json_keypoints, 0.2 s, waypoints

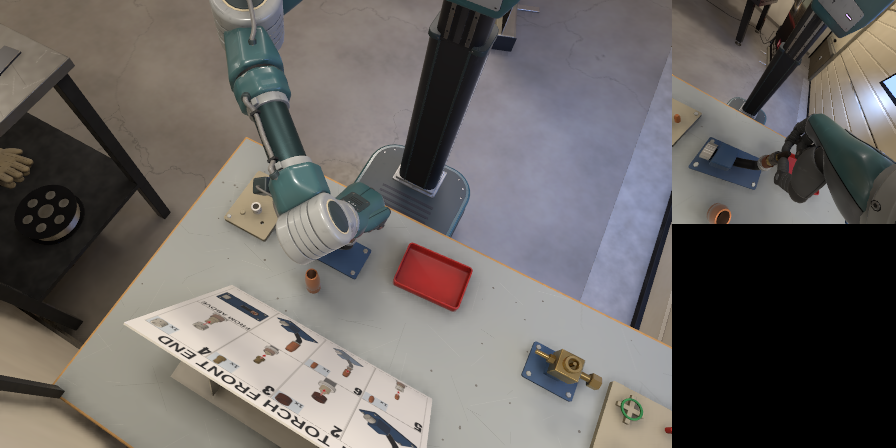R 509 36 153, -1 1 -100, -99 11 1, 1, tips 17 34 106, 18 56 109, 7 45 63, -10 43 56, -22 42 51. Camera 801 180 863, -36 -21 -91, -50 86 -1
{"arm": {"points": [509.8, 35.3, 273.0, 519.5, 35.0, 152.9, 498.3, 37.3, 153.1], "thumb": [16.6, 34.2, 106.2], "index": [18.4, 56.1, 108.7], "middle": [6.6, 44.9, 62.5], "ring": [-10.4, 43.4, 55.5], "little": [-22.1, 42.0, 50.9]}}

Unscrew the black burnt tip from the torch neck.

{"arm": {"points": [509.9, 35.1, 272.6, 520.7, 31.7, 152.5, 497.7, 38.3, 152.7], "thumb": [17.1, 31.7, 106.1], "index": [18.4, 58.1, 108.2], "middle": [6.6, 44.4, 62.9], "ring": [-10.6, 43.6, 55.1], "little": [-21.7, 42.0, 51.1]}}
